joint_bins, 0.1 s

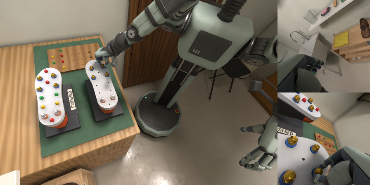R joints 142 -12 -34 134 6 -3 68, 340 -436 189, 0 0 -100, 3 -100 0, 4, tips 13 28 104, 13 51 106, 6 37 54, -8 35 48. L joints 150 21 49 97 56 -17 -17, 545 136 380, 0 0 -100, -100 0 0, 81, tips 13 10 103, 18 -89 104, 3 -89 105, -11 -90 102. Torso joints 811. Base. Camera 750 -158 737, -53 -8 -84, -38 91 15

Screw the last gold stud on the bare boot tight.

124 131 130 116 132 102 153 5 127 125 129 128 132 129 128 128 129 128 128 129 128 128 128 128 128 128 128 255 128 128 128 128 128 128 128 128 128 128 128 128 128 128 128 128
